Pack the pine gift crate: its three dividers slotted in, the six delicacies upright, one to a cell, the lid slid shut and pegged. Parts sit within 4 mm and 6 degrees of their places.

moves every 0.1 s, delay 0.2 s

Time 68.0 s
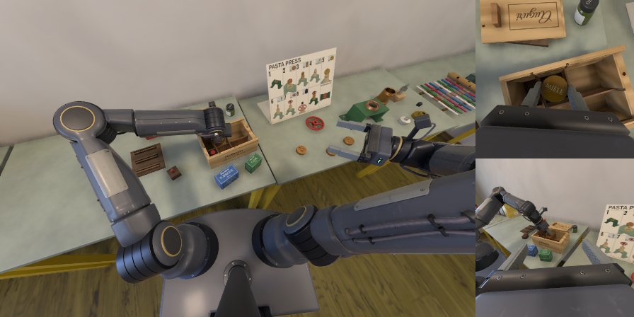C560 R570592327415521549551506586110e573529261 L475644365495590543599500512052e407570315

L499500500500500500510
L499500500500500500506
hold
hold
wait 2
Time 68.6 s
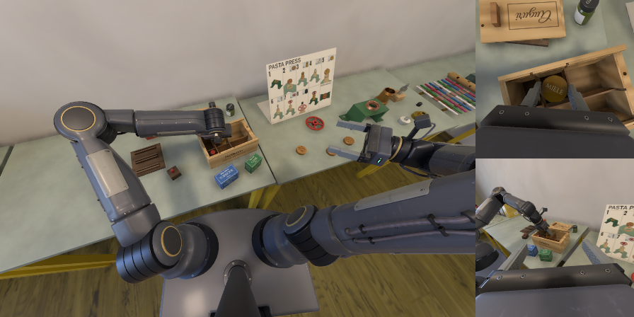C560 R570592327415521549551506586110e573529261 L475644365495590543599500511058e407571315

L500492498
L500484498
L504473496501503500500
L510466492500507500500e500487491
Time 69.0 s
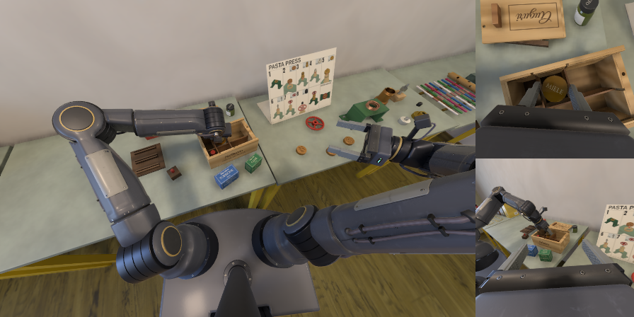C560 R570592327415521549551506586110e573529261 L475641365495590543599500512058e407569314

L524472482500515500500e503492496
L537486473501523500500e506498502
L544496469501527499500e510502507
L544500467500528500500e512505511
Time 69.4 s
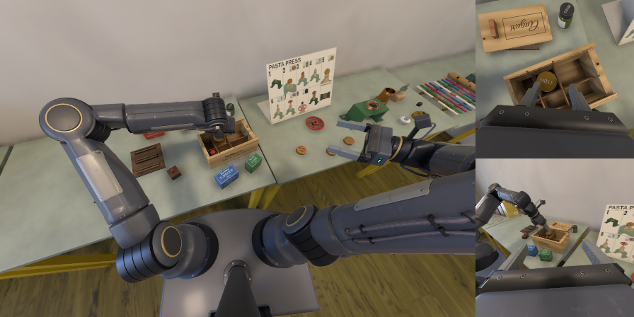C560 R570592327415521549551506586110e573529261 L483631359502590544600500495058e407565312

L544503467500528500500e515508513
L544506467501527499500e517510515
L541510469501525499500e518512516
L534513473500522499500e518513514
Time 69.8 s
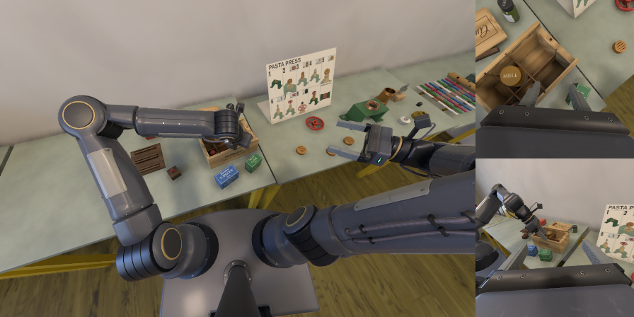C560 R570592327415521549551506586110e573529261 L502631346520589540589500455058e413567316

L522514482500515500500e513512511
L510512490500507500500
L503507496
hold
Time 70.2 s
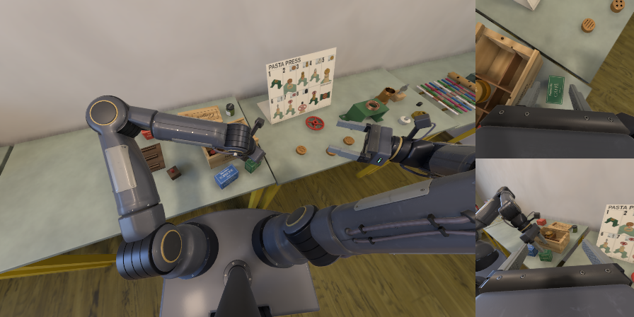C560 R570592327415521549551506586110e573529261 L515637336531589534573500432058e420572322

hold
hold
L499499499
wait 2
L498504499500501500500
L498510499500502500500
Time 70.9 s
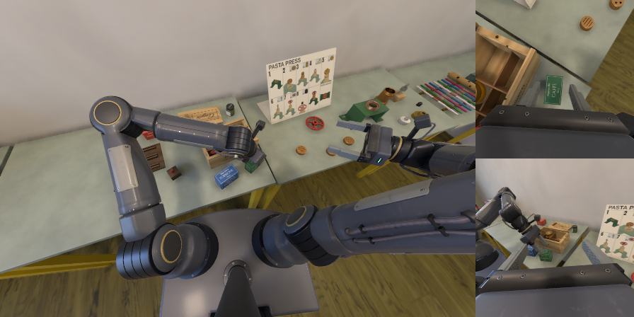C560 R570592327415521549551506586110e573529261 L516638336531589533573500432058e421573323

L498513499
L498512499500501499500
L499508499
L499504499
